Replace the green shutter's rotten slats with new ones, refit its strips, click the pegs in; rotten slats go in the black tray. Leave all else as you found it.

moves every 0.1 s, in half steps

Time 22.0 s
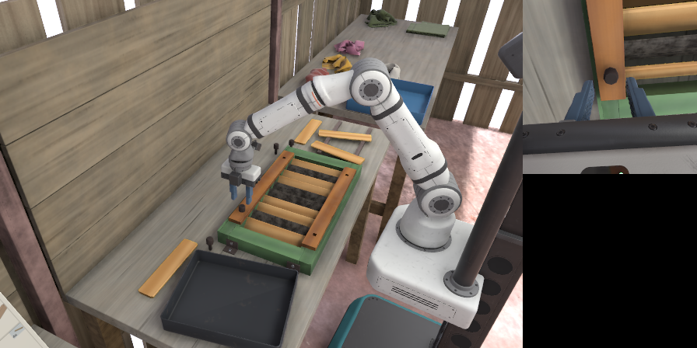C536 R485705504500600500589500454040e565601492

R500500500
R500504500500500500489
R500512500
R500524500
R501534497
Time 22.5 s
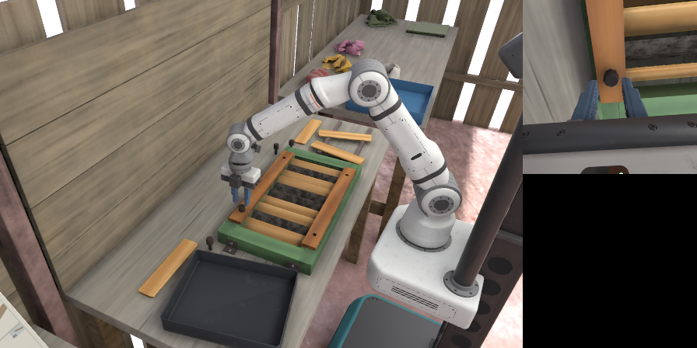C536 R484707504500600500589500454029e564602493

R501534497
R502528499
R500518500
hold
hold
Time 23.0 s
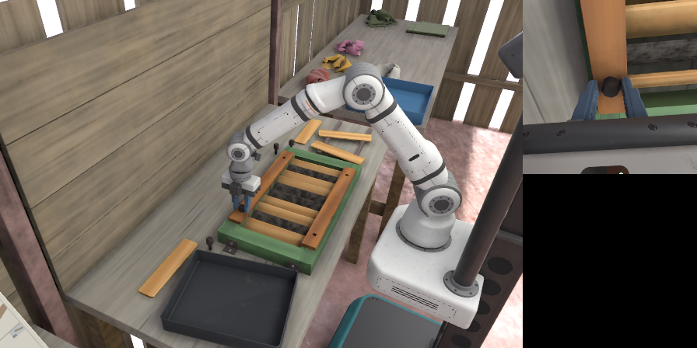C536 R484714503500600500589500454029e561605493

R500498500500500500470
hold
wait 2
R502500499
hold
hold
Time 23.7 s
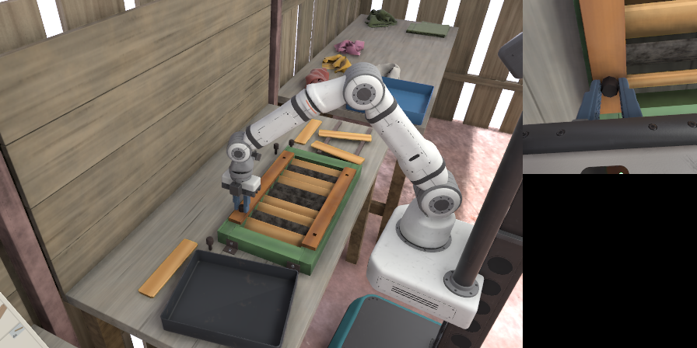C536 R485714503500600500589500454021e561604493

hold
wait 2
R500484500
R498466501
R497444499
R489434497
